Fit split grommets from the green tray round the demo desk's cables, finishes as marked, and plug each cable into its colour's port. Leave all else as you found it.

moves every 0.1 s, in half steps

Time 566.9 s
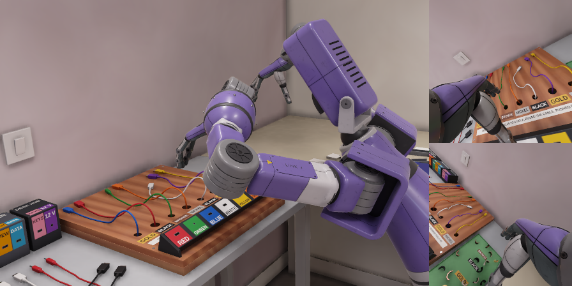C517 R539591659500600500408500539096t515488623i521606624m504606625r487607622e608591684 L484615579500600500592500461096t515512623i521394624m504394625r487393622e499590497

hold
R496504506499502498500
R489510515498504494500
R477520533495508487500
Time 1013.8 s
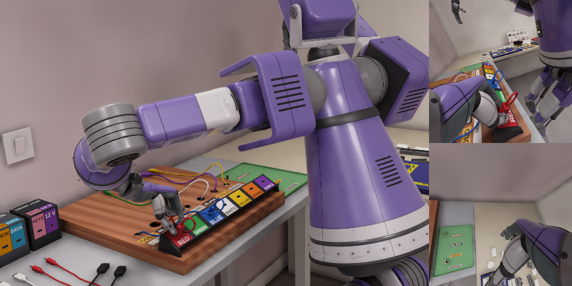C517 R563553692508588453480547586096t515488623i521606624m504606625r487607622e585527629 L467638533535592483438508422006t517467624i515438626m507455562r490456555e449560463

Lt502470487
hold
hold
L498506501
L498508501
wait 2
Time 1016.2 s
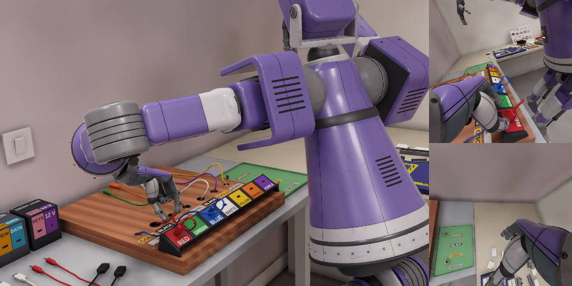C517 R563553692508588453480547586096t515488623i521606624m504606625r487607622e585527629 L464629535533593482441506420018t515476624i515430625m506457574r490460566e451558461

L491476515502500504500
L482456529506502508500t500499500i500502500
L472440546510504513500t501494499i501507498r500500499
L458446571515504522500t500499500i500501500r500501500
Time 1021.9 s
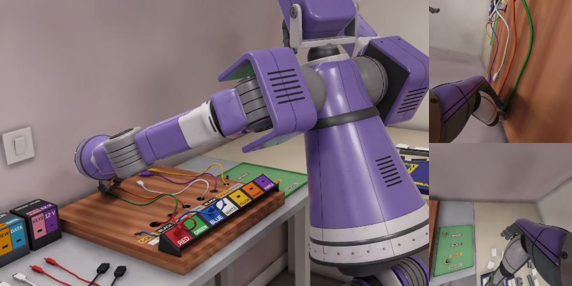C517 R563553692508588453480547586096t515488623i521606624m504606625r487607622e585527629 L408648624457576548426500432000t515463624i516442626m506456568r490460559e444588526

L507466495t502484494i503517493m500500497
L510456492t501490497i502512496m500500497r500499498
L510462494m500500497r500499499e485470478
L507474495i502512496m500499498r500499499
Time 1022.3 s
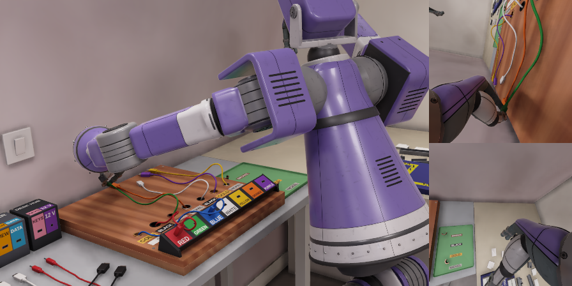C517 R563553691508588453480547586096t515488623i521606624m504606625r487607622e585527629 L410640623456576548426500432000t515464624i516442626m507456564r490458557e441582522

Lr500499499
L502498499
L500500500
hold
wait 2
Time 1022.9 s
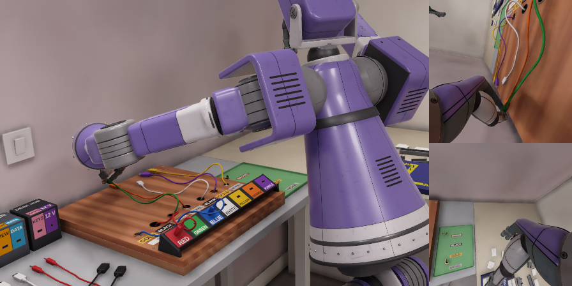C517 R563553692508588453480547586096t515488623i521606624m504606625r487607622e585527629 L410639623456576548426500432000t515464624i516442626m507455563r490457556e441581521

L508492492497500497500
L520478481495498493500
L537458463491494489500
L552444448488492481500
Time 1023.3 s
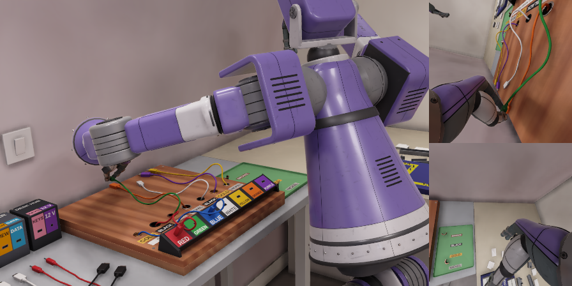C517 R563553692508588453480547586096t515488623i521606624m504606625r487607622e585527629 L415634619459580544428501431000t515464624i516442626m507455563r490457556e439577515

L567432436485490474500t502486495i502514495
L574434428483490470500t503484495i503516494
L580442422482488466500t503482494i504519493e498456427
L583456418480486463500t503480492i504521491e503464429
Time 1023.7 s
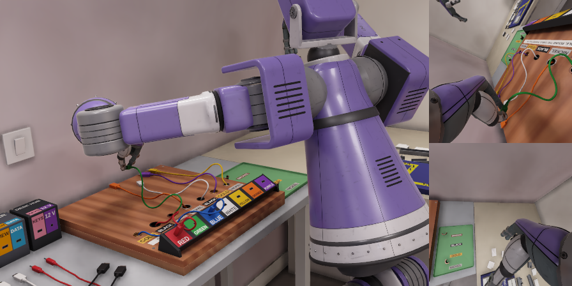C517 R563553692508588453480547586096t515488623i521606624m504606625r487607622e585527629 L431621603474591531435507425000t515463624i517442626m507455563r490457556e437566500

L588470414481486460500t503479491i503523490e509478427
L589480411482484457500t504478491i500524489e514486425
L588486410485482454500t506478491e522490422
L587486412487482453500i504523490
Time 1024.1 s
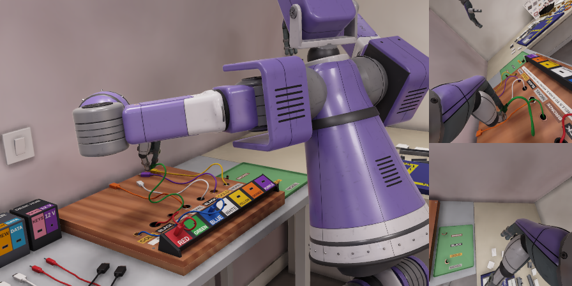C517 R563553692508588453480547586096t515488623i521606624m504606625r487607622e585527629 L451616583500598518448515416000t513463624i516443626m507455563r490457556e440562483

L587488412488480455500
L588490410488480455500
L590492409490480454500
L585498413493480457500e556480414
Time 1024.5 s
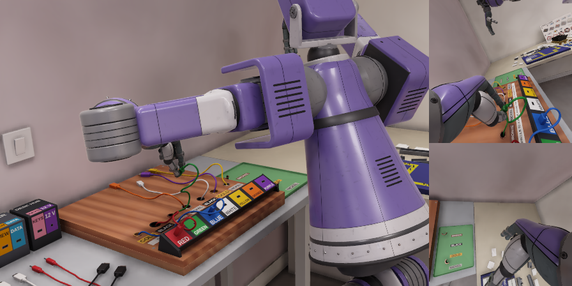C517 R563553692508588453480547586096t515488623i521606624m504606625r487607622e585527629 L471613563529595512468521408000t514463624i519443626m507455563r490457556e449559464

L573520425496486469500e550486432
L561544438498492479500t506478491e538494452
L544558454t507481493i501520491
L525566466t506487496i499514495m500500499r500499500
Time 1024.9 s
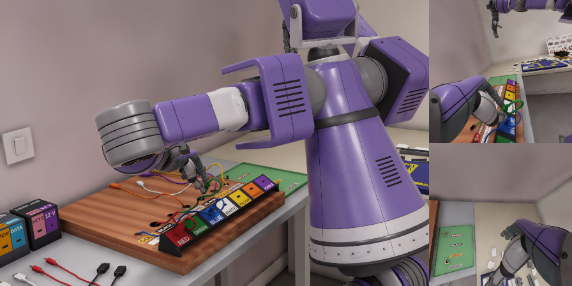C517 R563553691508588453480547586096t515488623i521606624m504606625r487607622e585527629 L485623548544589513479524405000t515462624i526444626m507455563r490457556e458557453

L498562479t505490497i495512495
L478554488t506490497i493512495
L471534488i500512496
L473520483t502488496i501510496
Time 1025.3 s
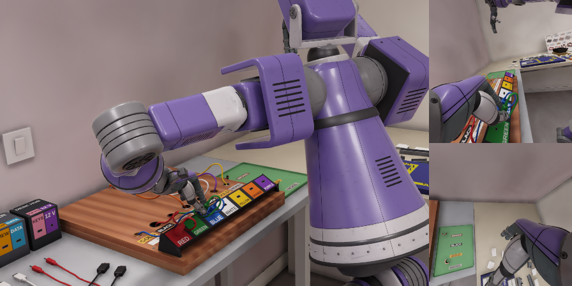C517 R563553692508588453480547586096t515488623i521606624m504606625r487607622e585527629 L482632546544589513478524405000t519464625i516442626m507455562r490456556e456559454

L481510484t500488496
L489504489
L493502494
hold
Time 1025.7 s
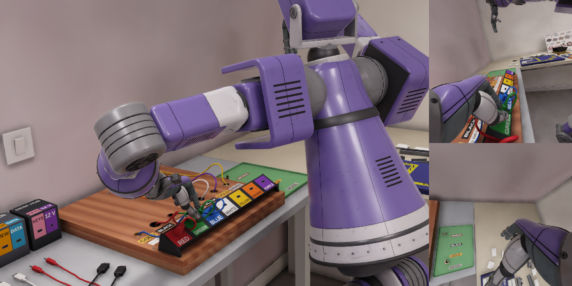C517 R563553692508588453480547586096t515488623i521606624m504606625r487607622e585527629 L479634543544589513478524405000t518464624i516442626m507455562r490456556e457559453

L500500500t500489497i502512497
hold
hold
L500500500500498500500
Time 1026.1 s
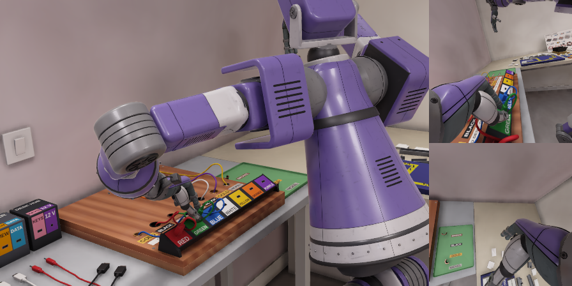C517 R563553692508588453480547586096t515488623i521606624m504606625r487607622e585527629 L479634543544589513478524405000t518464625i516442626m507455562r490456556e457559453

L501500502500500500500
L501500502499506503500t499489496i502512496
L500500504500512504500
L500500506499518507500
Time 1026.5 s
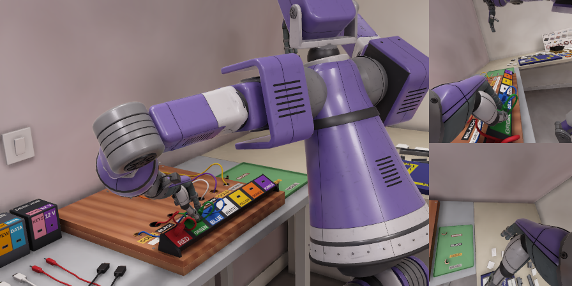C517 R563553692508588453480547586096t515488623i521606624m504606625r487607622e585527629 L479634543543590511474523406000t516464625i516442626m507455562r490456556e456559454

L500500506499518507500
L500500504500514504500
L500500504499508503500
hold
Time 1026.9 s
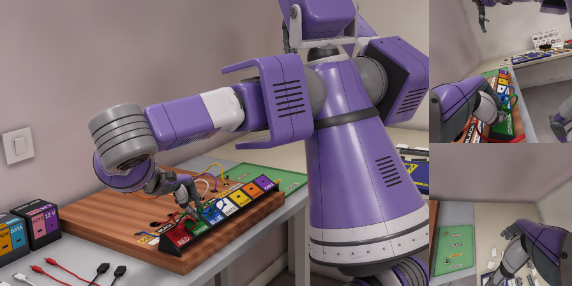C517 R563553692508588453480547586096t515488623i521606624m504606625r487607622e585527629 L479634544540592506464522409000t516464624i516442626m507455562r490456556e454560457

L502500499
hold
hold
hold
L498500501500498500500
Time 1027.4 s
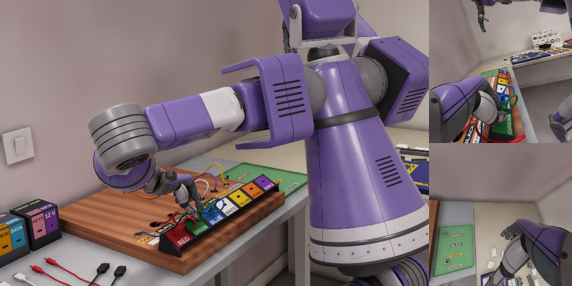C517 R563553692508588453480547586096t515488623i521606624m504606625r487607622e585527629 L479634544540592505464521409000t516464624i516442626m507455562r490456556e454560457

L497502499497494499500
L497506499497494497500
L496510502
L494510502
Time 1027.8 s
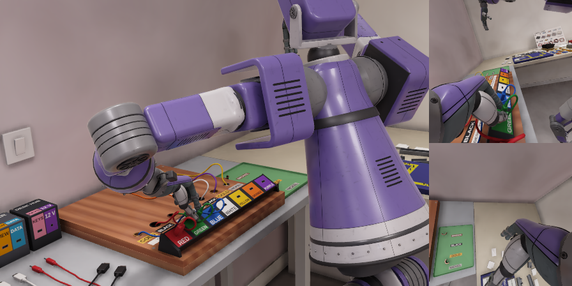C517 R563553692508588453480547586096t515488623i521606624m504606625r487607622e585527629 L478635544541591505467520408000t516464624i516442626m507455562r490456556e453560458

L494510502
L494510502502502499500
L494512500503506497500t500488496i502513495
L492512501505508496500i502514495
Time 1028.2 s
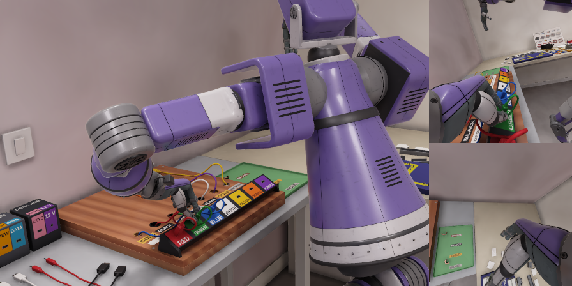C517 R563553692508588453480547586096t515488623i521606624m504606625r487607622e585527629 L477637545542591506465522409000t516464624i516442626m507455562r490456556e452561459

L491512504506506498500t500487496
L492514506506504498500t500484494i502517493
L492516506504502498500t500482493i503519492
L491516504504502498500t499479492i504522491
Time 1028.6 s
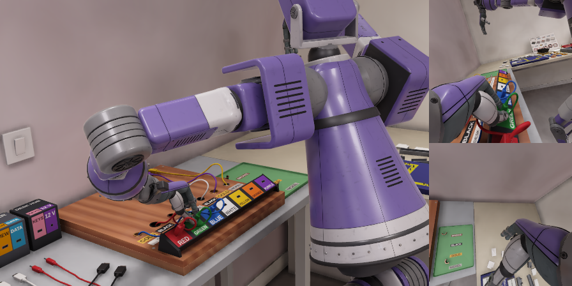C517 R564553691508588453480547586096t515488623i521606624m504606625r487607622e585527629 L477638545545589507462526411000t518463624i516442626m507455562r490456556e450562462

L499498498500500500500t498478491i504524490
Lt499478491
hold
Lt501478491
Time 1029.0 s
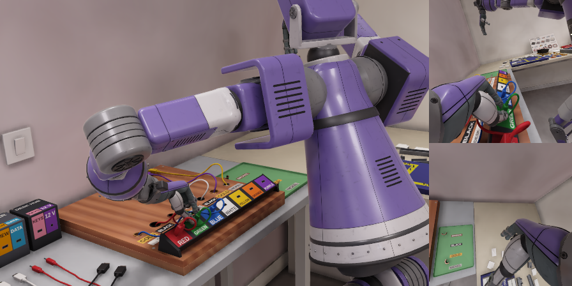C517 R563553692508588453480547586096t515488623i521606624m504606625r487607622e585527629 L477638545545589507462526411000t518463624i519442626m507455562r490456556e451561461

hold
hold
L498506501502502499500
L496508502
hold
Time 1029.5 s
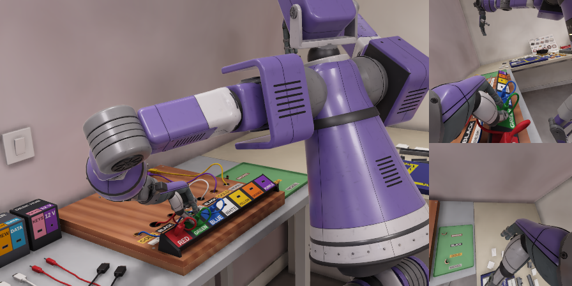C517 R563553691508588453480547586096t515488623i521606624m504606625r487607622e585527629 L477638545546589508462527412000t518462624i519442626m507455562r490456556e450562462

hold
L499504503497498503500t501481493i501522490
L501502502496494506500t501485495i500519493
L503500501492492508500t500488496i500516494
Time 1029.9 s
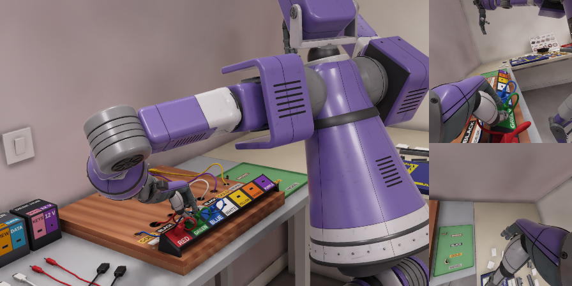C517 R563553692508588453480547586096t515488623i521606624m504606625r487607622e585527629 L477638545544590507463525411000t519463624i517442626m507455562r490456556e451561461

L502498499489492509500t500489496i501513495
L502496499490492506500t501490497i502511496
L502496499493494505500t502491498i502510497
Lt502493498i501508498m500500501
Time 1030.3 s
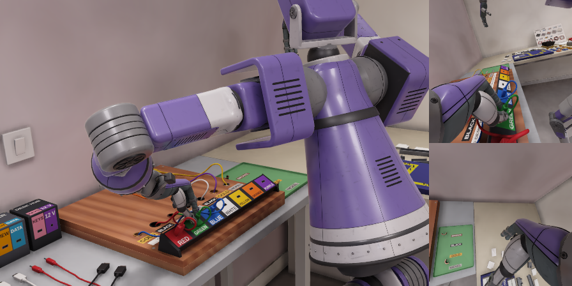C517 R563553692508588453480547586096t515488623i521606624m504606625r487607622e585527629 L477637545539592503466517407001t517464625i516442626m507455562r490456556e452560460

Lt500495498i500506498m500500503r500501502
Lm500501504r500502503
Li501506498r500502503
Lm500500502r500501502
